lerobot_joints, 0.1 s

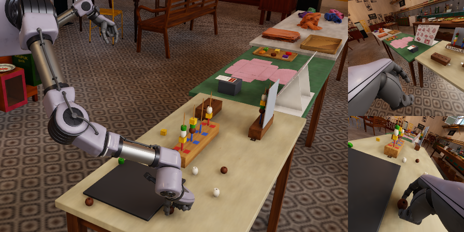R joints -7 47 67 91 -51 -51, 349 -534 19, -10 23 -97, 95 30 -2, 12, tips 15 28 124, 22 65 126, 5 44 72, -11 40 64, -27 38 58. L joints 18 40 108 46 -82 35, 549 400 333, 4 -37 -93, -97 -23 6, 18, tips 15 -24 124, 22 -69 126, 5 -44 74, -11 -40 66, -27 -38 59. Torso joints 590. Base. Camera -239 -1398 857, 50 75 -43, 85 -53 6
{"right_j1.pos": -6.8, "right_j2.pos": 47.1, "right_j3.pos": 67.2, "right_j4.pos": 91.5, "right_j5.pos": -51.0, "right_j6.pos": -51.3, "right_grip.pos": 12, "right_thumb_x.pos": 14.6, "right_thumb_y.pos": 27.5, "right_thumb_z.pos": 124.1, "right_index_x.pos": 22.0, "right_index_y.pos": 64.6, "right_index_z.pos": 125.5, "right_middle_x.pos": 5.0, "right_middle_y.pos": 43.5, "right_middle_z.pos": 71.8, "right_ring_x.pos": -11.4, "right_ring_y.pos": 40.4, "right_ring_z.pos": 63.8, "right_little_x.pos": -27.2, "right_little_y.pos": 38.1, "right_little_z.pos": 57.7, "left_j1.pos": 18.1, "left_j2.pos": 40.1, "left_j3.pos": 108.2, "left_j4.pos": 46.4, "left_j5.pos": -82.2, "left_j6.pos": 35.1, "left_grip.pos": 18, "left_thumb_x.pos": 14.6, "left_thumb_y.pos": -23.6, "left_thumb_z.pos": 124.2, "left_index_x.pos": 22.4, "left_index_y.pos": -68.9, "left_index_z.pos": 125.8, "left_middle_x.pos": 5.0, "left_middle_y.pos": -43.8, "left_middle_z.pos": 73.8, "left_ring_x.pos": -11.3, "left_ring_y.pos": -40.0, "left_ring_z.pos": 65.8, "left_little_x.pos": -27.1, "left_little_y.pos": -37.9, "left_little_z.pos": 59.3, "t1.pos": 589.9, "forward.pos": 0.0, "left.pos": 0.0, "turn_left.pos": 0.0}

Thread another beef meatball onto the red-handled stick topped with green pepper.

{"right_j1.pos": -8.5, "right_j2.pos": 48.7, "right_j3.pos": 70.0, "right_j4.pos": 91.9, "right_j5.pos": -50.4, "right_j6.pos": -49.1, "right_grip.pos": 0, "right_thumb_x.pos": 15.6, "right_thumb_y.pos": 37.0, "right_thumb_z.pos": 122.3, "right_index_x.pos": 21.1, "right_index_y.pos": 55.9, "right_index_z.pos": 123.7, "right_middle_x.pos": 5.0, "right_middle_y.pos": 43.5, "right_middle_z.pos": 68.8, "right_ring_x.pos": -11.4, "right_ring_y.pos": 40.4, "right_ring_z.pos": 60.8, "right_little_x.pos": -27.1, "right_little_y.pos": 38.1, "right_little_z.pos": 55.8, "left_j1.pos": 18.1, "left_j2.pos": 40.0, "left_j3.pos": 108.2, "left_j4.pos": 46.3, "left_j5.pos": -82.2, "left_j6.pos": 35.2, "left_grip.pos": 19, "left_thumb_x.pos": 14.6, "left_thumb_y.pos": -23.5, "left_thumb_z.pos": 124.2, "left_index_x.pos": 22.2, "left_index_y.pos": -68.9, "left_index_z.pos": 125.8, "left_middle_x.pos": 5.0, "left_middle_y.pos": -43.8, "left_middle_z.pos": 73.9, "left_ring_x.pos": -11.4, "left_ring_y.pos": -39.9, "left_ring_z.pos": 65.8, "left_little_x.pos": -27.2, "left_little_y.pos": -37.6, "left_little_z.pos": 58.8, "t1.pos": 590.0, "forward.pos": 0.0, "left.pos": -0.1, "turn_left.pos": 0.0}
